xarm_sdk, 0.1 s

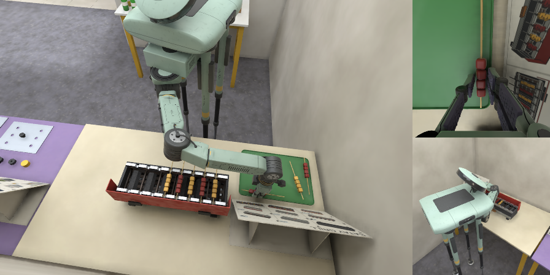R 441 556 29, 0 0 -100, 97 24 0, 26. Base. Camera 864 457 985, -52 -21 -83, -40 92 2
arm.set_servo_cartesian([441.4, 555.6, 28.6, -179.8, -0.1, 104.1])
arm.set_gripper_position(182)
base.move(0.0, 0.0, 0.0)

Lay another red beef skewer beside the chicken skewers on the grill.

arm.set_servo_cartesian([441.9, 556.4, 29.7, -179.8, -0.1, 104.1])
arm.set_gripper_position(104)
base.move(-0.1, 0.1, 0.0)
